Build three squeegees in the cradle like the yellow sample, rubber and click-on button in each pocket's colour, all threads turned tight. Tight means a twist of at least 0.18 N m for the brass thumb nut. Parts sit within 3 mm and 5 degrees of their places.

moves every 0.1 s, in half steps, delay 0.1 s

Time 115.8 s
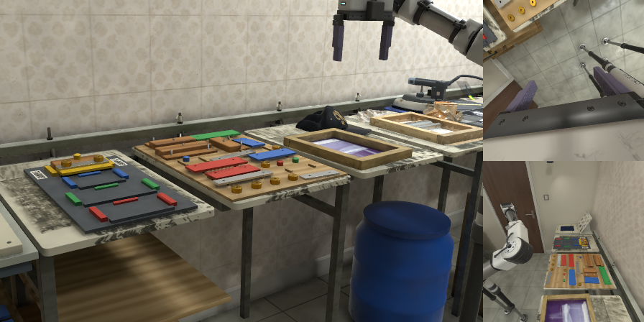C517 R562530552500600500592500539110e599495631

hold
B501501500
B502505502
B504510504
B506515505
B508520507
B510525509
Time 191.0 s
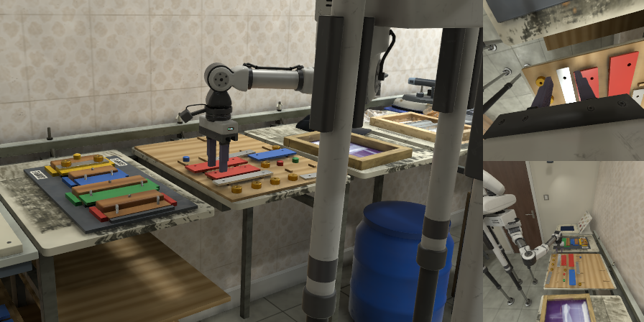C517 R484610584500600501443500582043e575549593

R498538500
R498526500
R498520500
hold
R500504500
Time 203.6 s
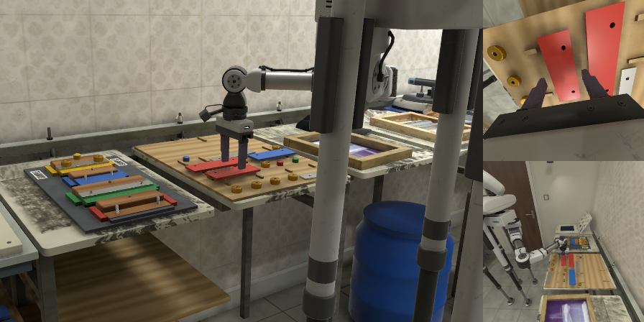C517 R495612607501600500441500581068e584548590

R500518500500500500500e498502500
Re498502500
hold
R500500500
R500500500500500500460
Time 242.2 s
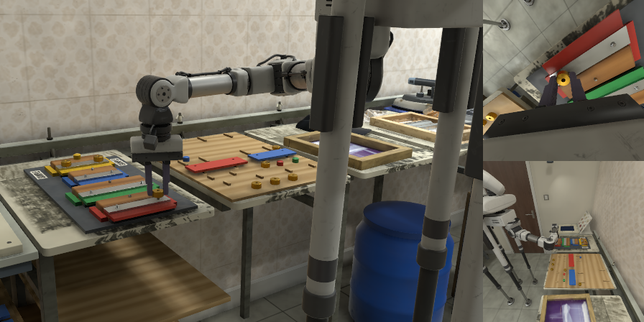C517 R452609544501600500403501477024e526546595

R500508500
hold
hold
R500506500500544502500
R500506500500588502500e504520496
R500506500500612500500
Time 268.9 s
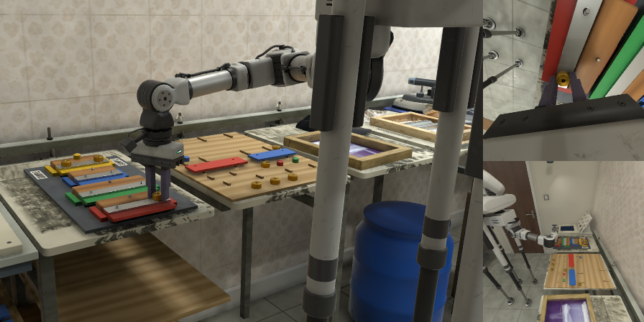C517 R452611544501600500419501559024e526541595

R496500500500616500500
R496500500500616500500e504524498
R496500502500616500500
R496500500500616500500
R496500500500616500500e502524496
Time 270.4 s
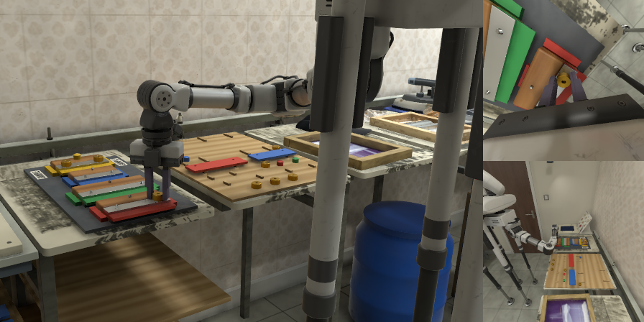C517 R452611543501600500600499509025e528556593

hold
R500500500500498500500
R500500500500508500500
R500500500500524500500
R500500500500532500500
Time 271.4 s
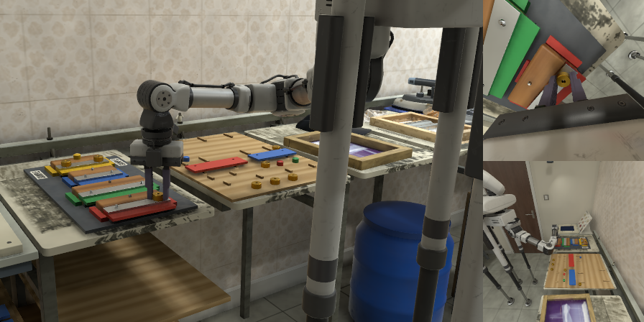C517 R452611543501600500600499494025e528558592

R500500500500502500510
R500500500500502500508
hold
hold
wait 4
R500498500500460500500e497482506
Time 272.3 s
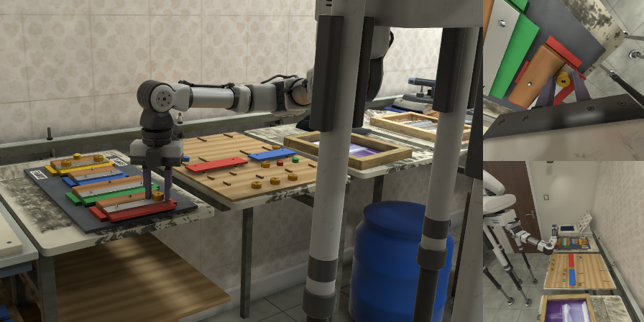C517 R452611543501600500600499494033e528559592

R500500500500420500500
R500500500500400500500
R500500500500398500500e495472506
R500500498500398500500
R500500500500398500500e499470508
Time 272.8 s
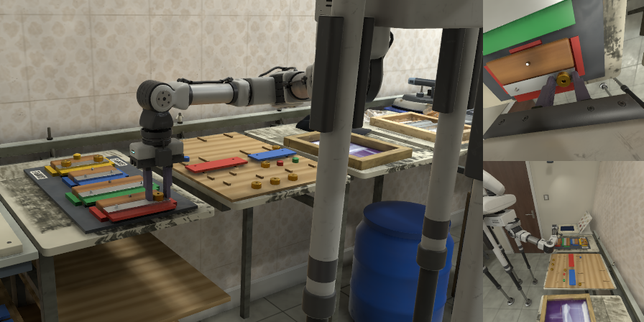C517 R452611543501600500574499567033e527552594

R500500500498398500500
R500496500498404500500
R500482498500438500500e496476504
R502466500500474500506e501472506
R513454510500490500500
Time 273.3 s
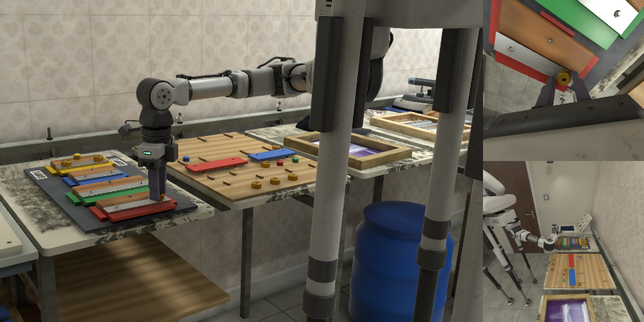C517 R452607543501600500519500598033e526545595

R528454521500488500500
R548464536500478500500
R569476548500470500500
R580488555500464500500e605482512
R582494557500462500500e612478507
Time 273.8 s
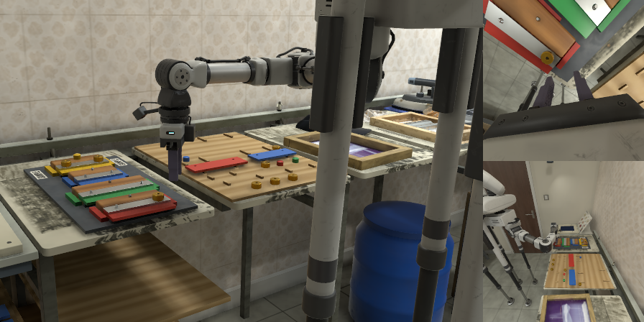C517 R466599552501600500499500600039e544541598

R582500557500462500500
R582500557502464500500
R582500557502464498500
R580500557500462498500
R580502557500462498500e606482472
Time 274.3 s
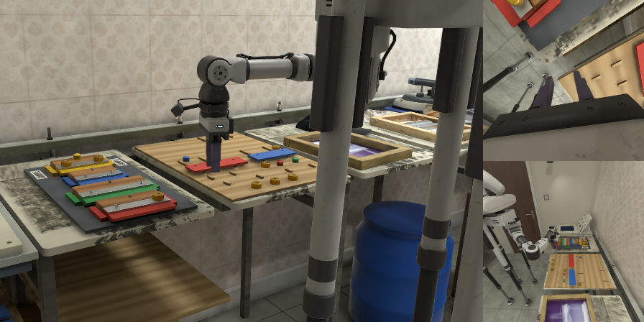C517 R488599569501600500463500593039e573538595

R582502557500462500500
R582506557500462498500
R576512555500464498500
R563526545500470498500e571500462
R549534534500478500500e548500469
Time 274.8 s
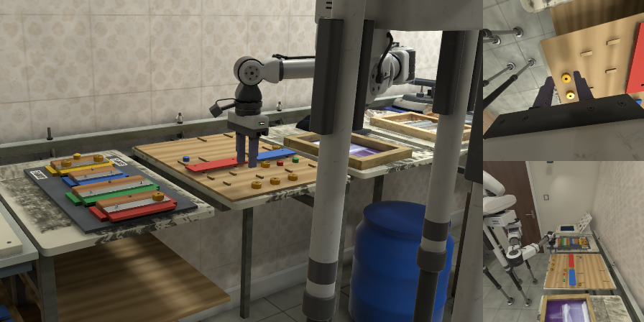C517 R507603582501600500437501578039e596536585

R528534519502486500500e524504483
R511526509
R502514502
R500506500
R500502500
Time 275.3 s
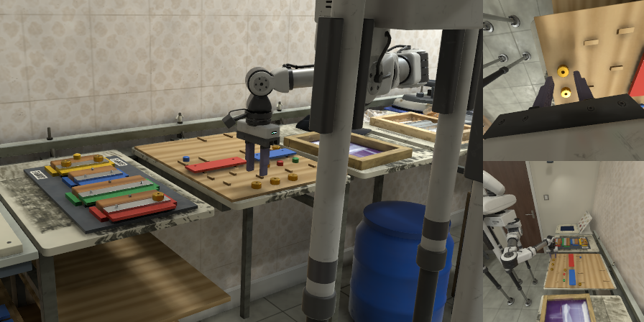C517 R510607584501600501434500575039e600537582

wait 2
R500514500
R500528500498500500500
R500534500
R500530500
R500524498
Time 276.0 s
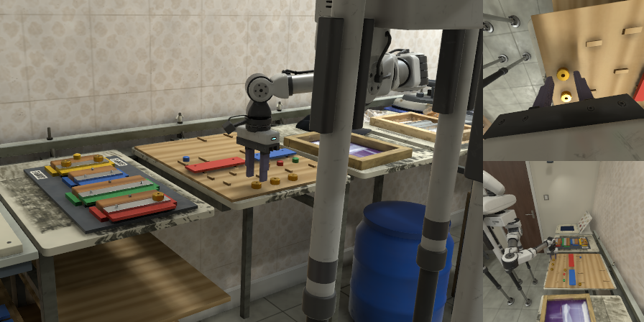C517 R510613584501600500434501575039e599541582

R500518498
R500510500
hold
hold
R500500500500500500461
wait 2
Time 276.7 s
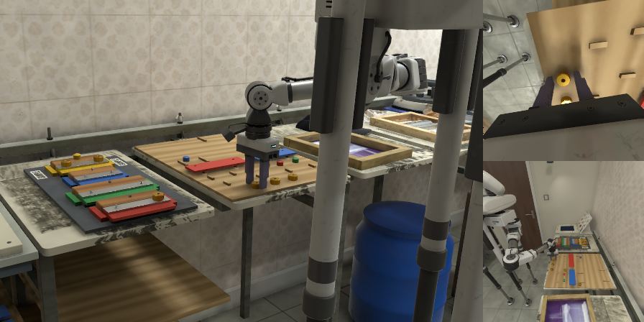C517 R510616583501600500434501575039e599542582

hold
hold
hold
hold
hold
R500480500
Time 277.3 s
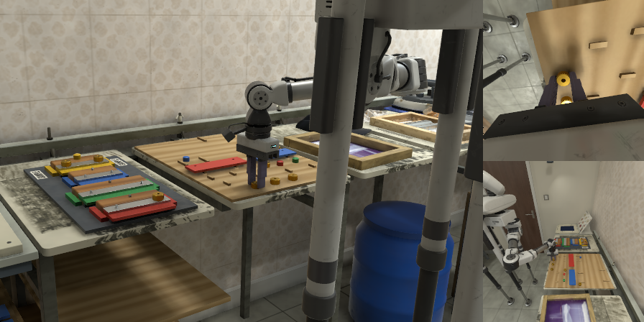C517 R510616583501600500434501575025e599542582

R498458498
R487438490500496500500
R474430481500488500500
R447440466500478500500e448468534
R427458452500470500500
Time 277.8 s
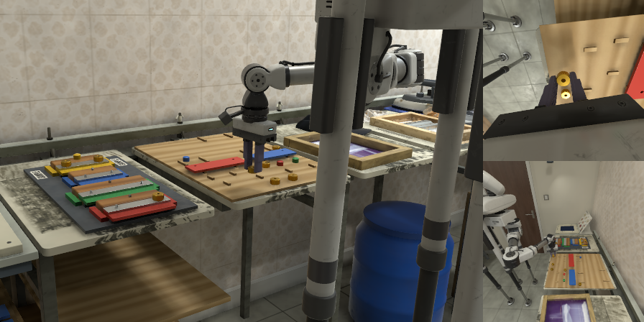C517 R504602580501600500429501570025e594535586

R410478440500464500500
R407492435500460500500
R405498435500460500500
R405500433498460502500e376502530
R403500433498460502500
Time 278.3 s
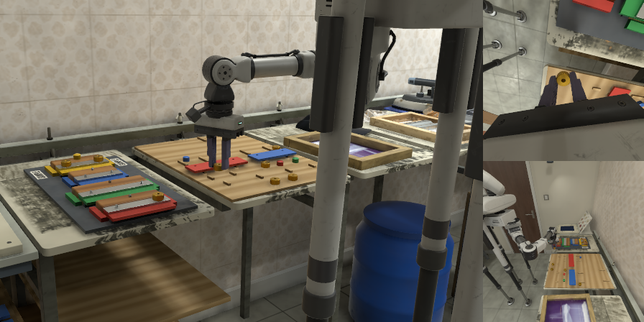C517 R481599564501600500409501542025e565535597

R405500431500460502500
R405500431500460500500
R405498431500460500500e372498494
R407498431500460500500
R407498431500460502500
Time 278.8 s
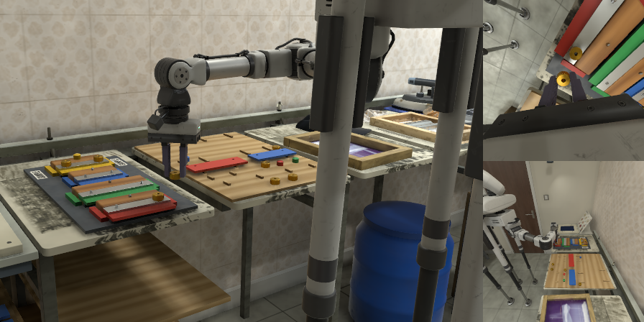C517 R457599546502600500400502508025e531535597

R407500429498460502500
R409502429498462502500e390502459
R421506437500466500500e404500459
R435512448500472502500e426500463
R457516467500482502500e455510475
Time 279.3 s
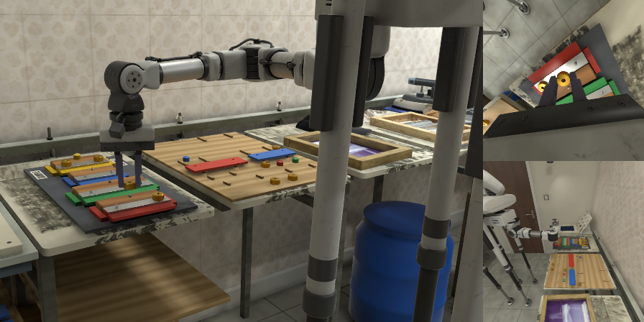C517 R435600530502600500403502476025e505537587

R478516483500490502500e479508488
R491510493500496500500
R496506498
hold
hold
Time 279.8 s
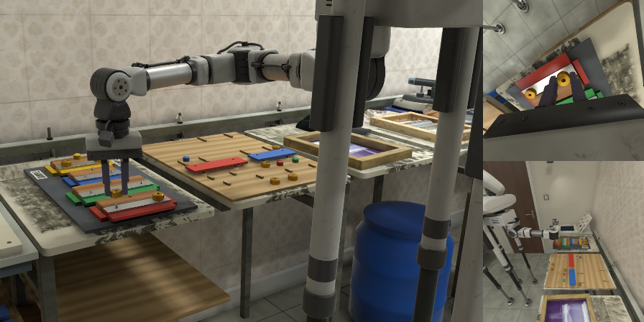C517 R432603527501600500404501472025e501538585

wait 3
R499514508
R497526512
R497528512
R497520508
R498516504
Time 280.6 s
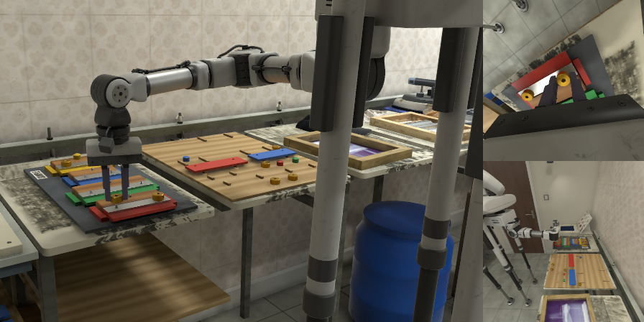C517 R432607529501600500404501472025e502540586

R500514500
R500508500
hold
hold
R500504500502544500500
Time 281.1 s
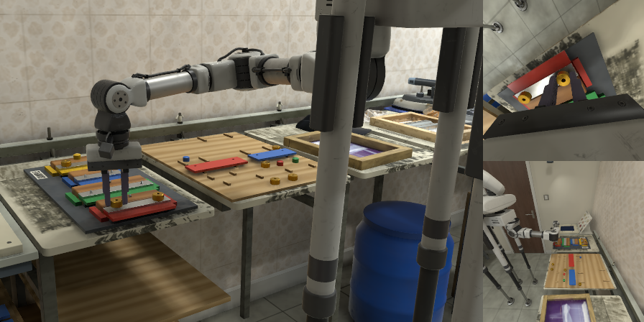C517 R432609529501600500404501472025e502541585

R500504500502588500500e502510500
R500504500500610500500
R500504500500612500500e504514500
R500504500500614500500
R500504502500614500500e502516498
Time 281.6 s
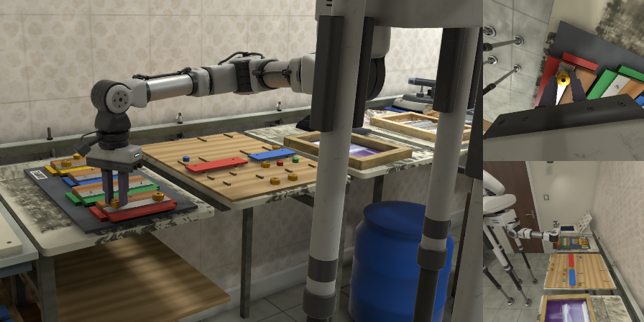C517 R432609529501600500416501555025e502545585

R500504502500614500500
R498504502500614500500
R498504502502614500500e504522498
R498502502502614500500
R498502502502614500500e500518496
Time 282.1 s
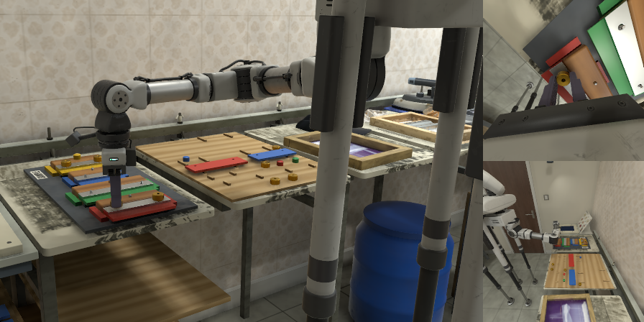C517 R432609529501600500499500600025e503550585

R500502502502614500500
R500502504502614502500e504520496
R498502504500614502500
R500502504500614500500e503524494
R500502504500614500500
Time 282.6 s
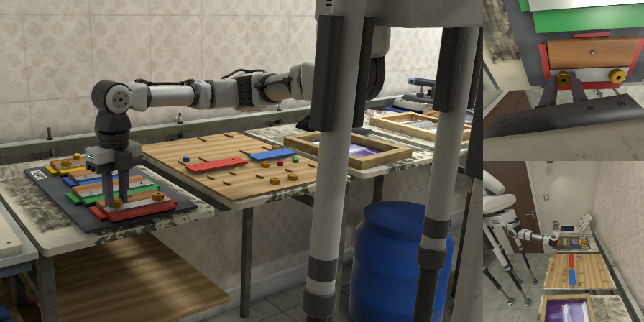C517 R432609529501600500583499556025e504556583

R500502504500614500500e501524492
R500502504502616500500
R500502504502616500500e503526492
R500502504500608500510
R499502506500576500508
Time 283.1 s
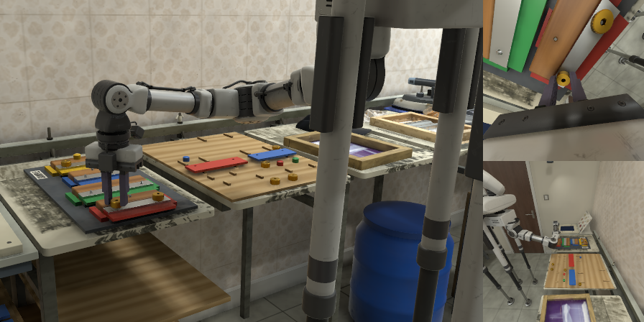C517 R432609529501600500593499463025e505563581

R499502506502532500500
R500502504502468500500e501486506
R500500498500416500500
R500500500500388500500e497466512
R500500500500382500500
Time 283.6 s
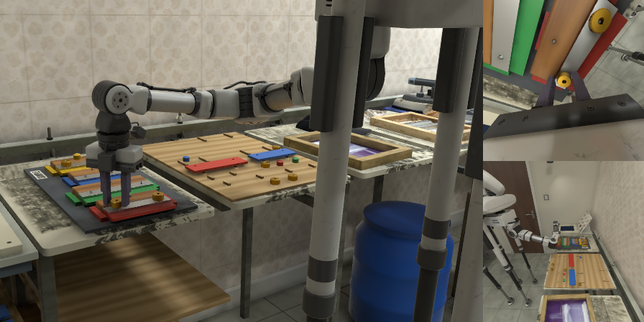C517 R432610530501600501600499505033e505560582

R500500500500382500500e497468510
R500500498500382498500
R500500500500382498500e497470508
R500500500500382500500
R500500500500382500500e497474506
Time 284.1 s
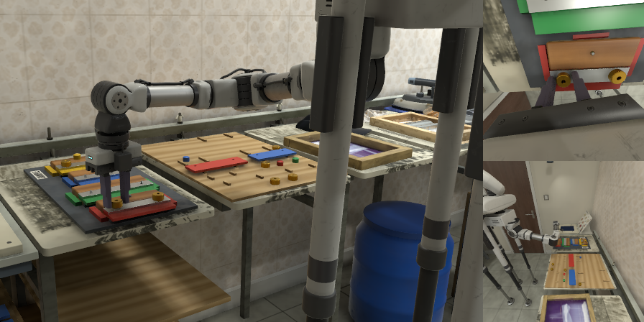C517 R431610530501600501555499583033e504553584

R500500498500382500500
R500498498500382500500e496474504
R500500500500382500500
R500500500500382500500e498476504
R500500500500382500500
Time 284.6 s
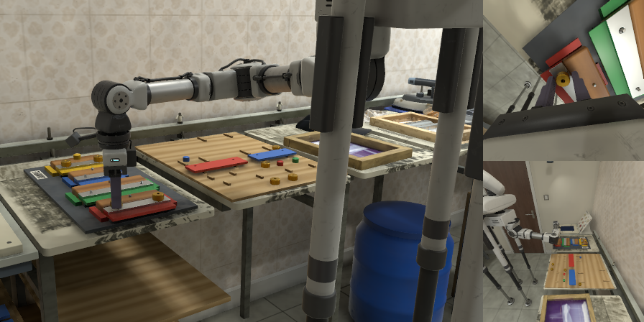C517 R431610529500600501457500590033e503547585

R500498500500382500500
R500500500500382500500e498482502
R500500500500382500500
R500500500500382500500e494478499
R500500498500382500500
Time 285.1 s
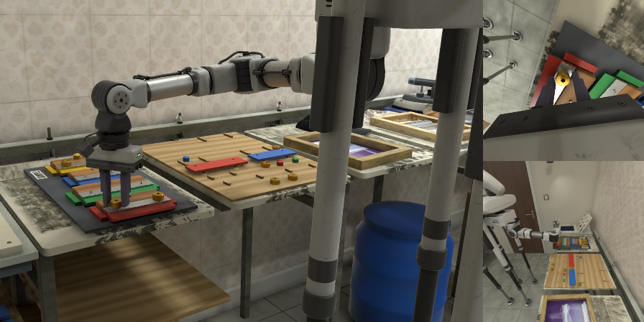C517 R432610529501600500400501508033e502542586

R500500500500384500500
R500500500500382500500e498488500
R500500500500382500500
R500500500500382500500e496482500
R500500500500382500500
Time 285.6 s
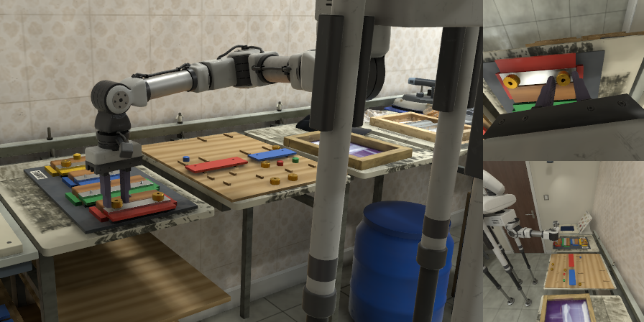C517 R432610529501600500450501413033e502539586

R500500500500382500500e500484502
R500498498500382500500
R500500500500382500500e498486500
R500500500500390500500
R500500500500428500500
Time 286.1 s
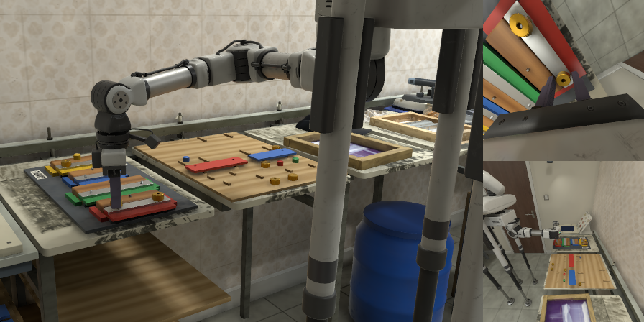C517 R431609530501600501539500408033e501536585

hold
hold
R500500500500500500500
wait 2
R500500500500506500467
R500500500500518500500
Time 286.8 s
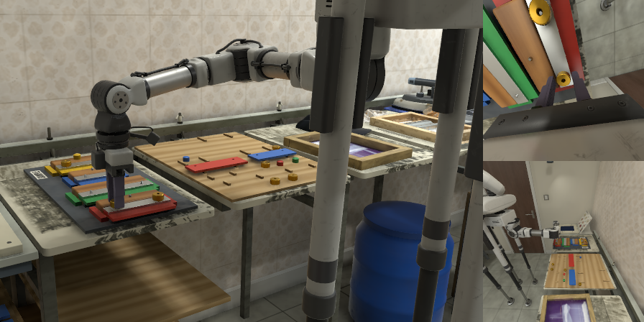C517 R431609529501600501549500413033e501536585

R500500500500554500500e500500500
R500500500500590500500
R500500502500610500500
R500500500500616500500e502512500
R500500500500616500500
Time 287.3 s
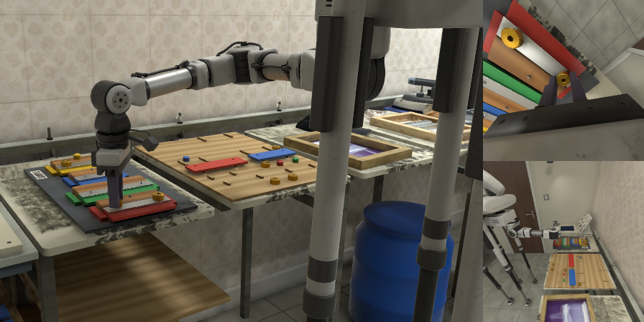C517 R431609529501600500478501403025e502538585

R500500500500616500500e502508500
R500500500500616500500
R500500500500616500500e502510500
R500500500500616500500
R500500500500616500500e502510500
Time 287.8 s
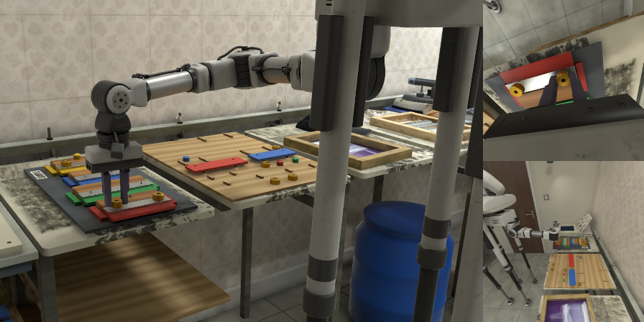C517 R432609529501600500405501468025e502541586

R500500500500616500500
R500500500500616500500
R500500500500616500500e500514498
R500500500500616500500
R498500500500616500500
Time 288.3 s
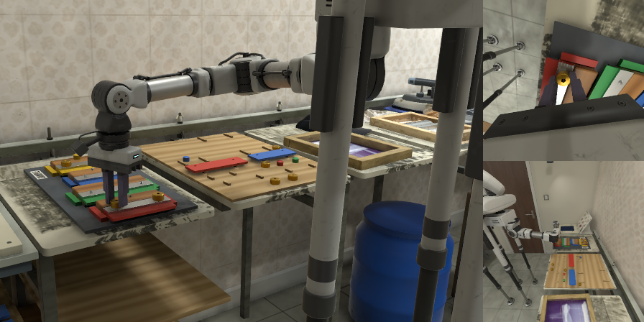C517 R432609529501600500430500571025e503545585

R498500502500616500500e502516498
R498500502500616500500
R500500502500616500500
R498500502500616500500e502522496
R498500502500616500500
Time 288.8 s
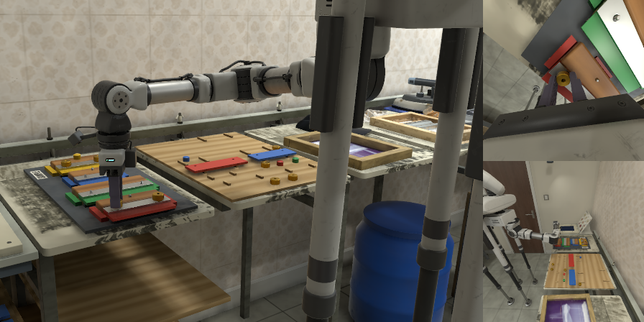C517 R432610529501600500513500599025e503550585

R498500502500616500500e502518496
R498500504500616500500
R500500504502616500500
R500500504502616500500e503524494
R500500504502616500500
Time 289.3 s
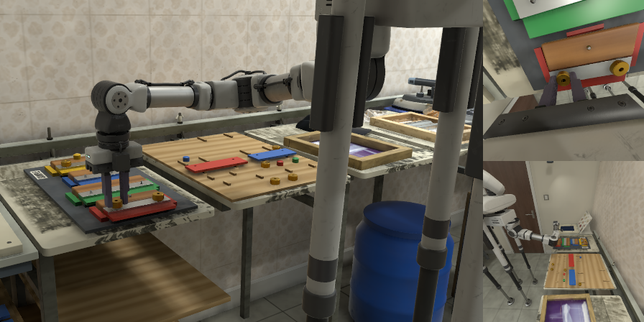C517 R432610529501600500591499541025e504556583

R500500504500616500500e503522494
R500500504502616500500
R500500504502610500510
R500500504502578500508
R500500504500532500500
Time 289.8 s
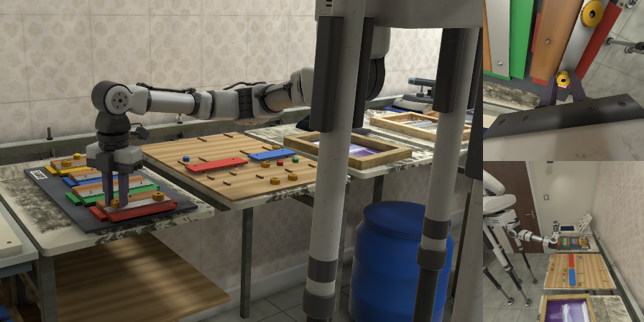C517 R432610529501600500588499453025e505563581

R500500504500468500500e499484506
R500500500500414500500
R500500500500388500500e497464512
R500500498500382500500
R500500500500382500500
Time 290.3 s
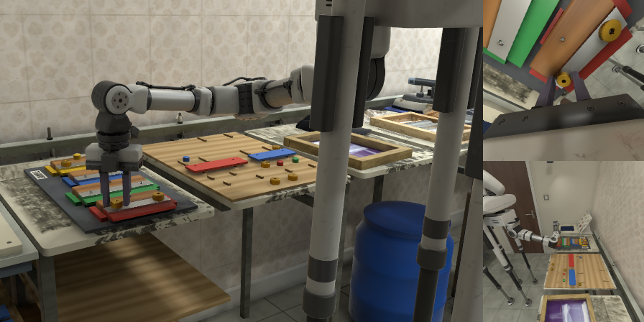C517 R431610530501600501599499516033e504557583

R500500500500382500500e493472505
R500500500500382500500
R500500500500382500500e495470506
R500500498500382500500
R500498500500382500500e496474504
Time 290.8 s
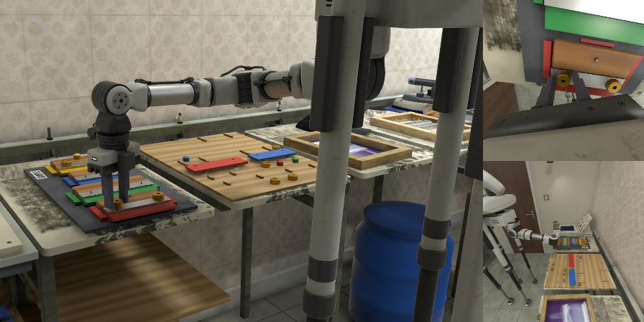C517 R431610529500600501527499596033e504551584

R500500498500382500500
R500500500500382500500e498478504
R500500500500382500500
R500500500500382498500e494476501
R500500500500382498500
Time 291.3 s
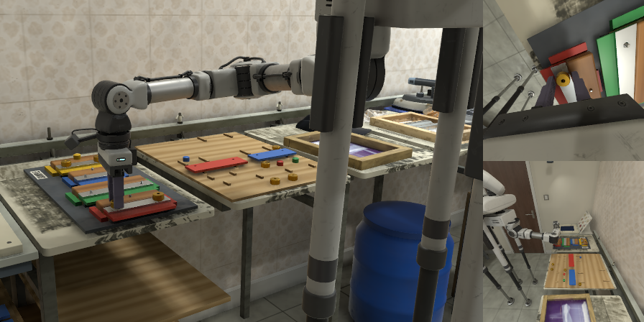C517 R432610529501600501439500579033e503546585

R500500500500382500500e498482502
R500500500500382500500
R500500500500382500500e498480502
R500500498500382500500
R500500500500382500500e500484502
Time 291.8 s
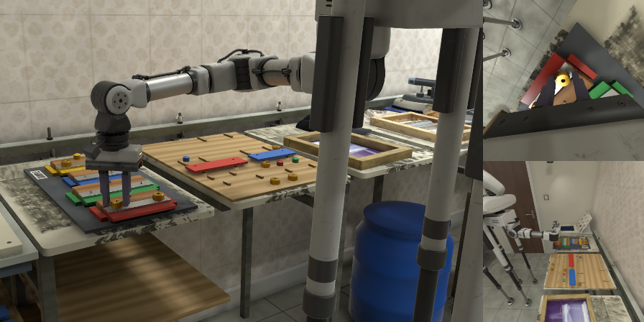C517 R431610530501600501401501487033e502541585

R500500498500382500500
R500500500500382500500e500484502
R500500500500382500500
R500500500500382500500e498488500
R500500500498382500500
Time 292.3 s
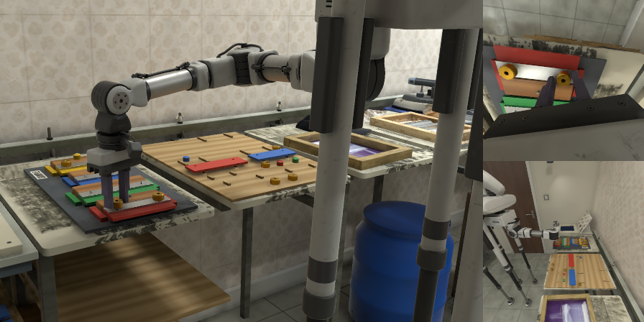C517 R432610529501600501460501408033e501538586

R500500500500382500500e498484500
R500500500500382500500
R500500500500390500500
R500502500500428500500
R500500500
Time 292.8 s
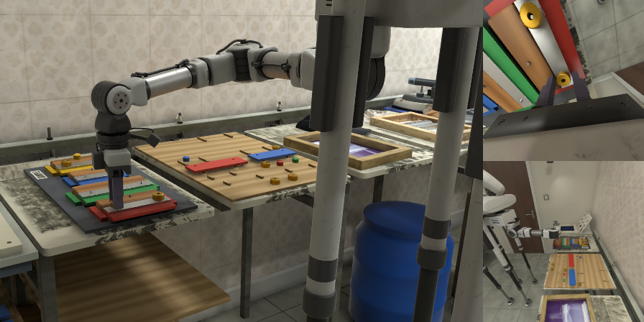C517 R431610530500600501549500413033e501536585

hold
hold
R500500500500506500467
R500500500500518500500e496494498
R500500500500554500500
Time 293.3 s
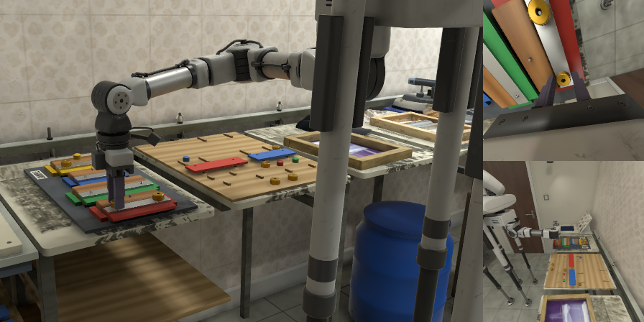C517 R432610529500600501543501410025e501536585

R500500500500590500500e500504500
R500500500500610500500
R500500500500614500500e500506500
R500500500500616500500
R500500500500616500500
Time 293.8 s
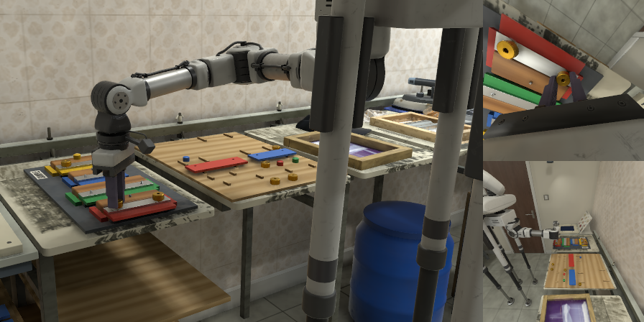C517 R432610529501600501459501409025e501538585

R500500500500616500500e502512500
R500500500500616500500
R500500500500616500500
R500500500500616500500e502510500
R500500500500616500500
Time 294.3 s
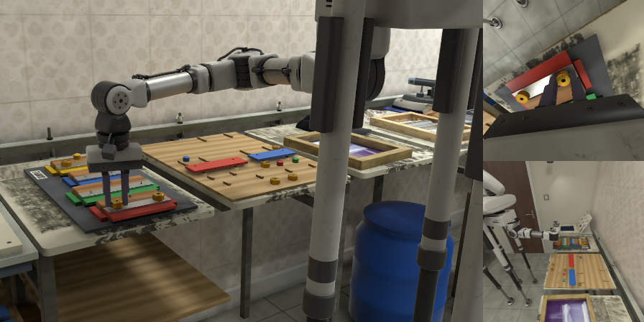C517 R432610529501600501401501487025e502541586

R500500500500616500500
R498500500500616500500e502518498
R498500500500616500500
R498500500500616500500e500512498
R500500502500616500500
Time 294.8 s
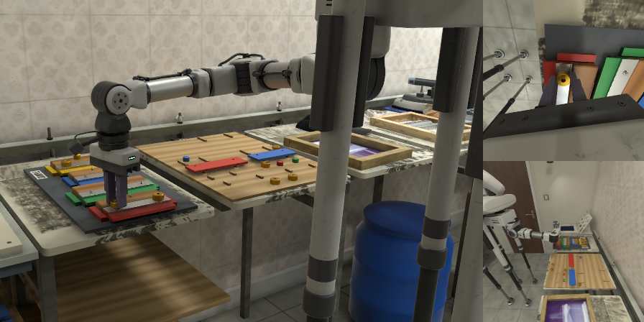C517 R432610529501600500436500577025e503545585

R500500502500616500500
R498500502500616500500e504520498
R498500502502618500500
R498500502502618500500
R498500502500616500500e504522496
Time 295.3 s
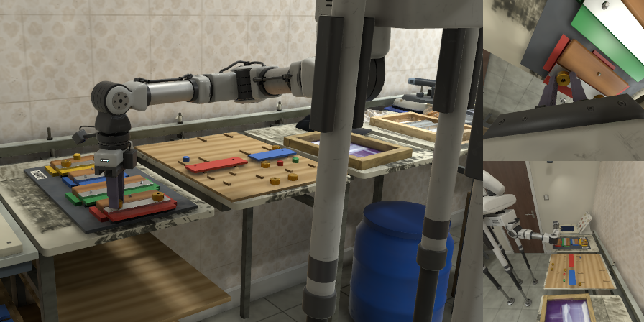C517 R432610529501600500533499594025e503551584

R498500504500616502500
R498500504502616502500e504520496
R498500504502616500500
R500500504500616500500e503524494
R500500504500616500500
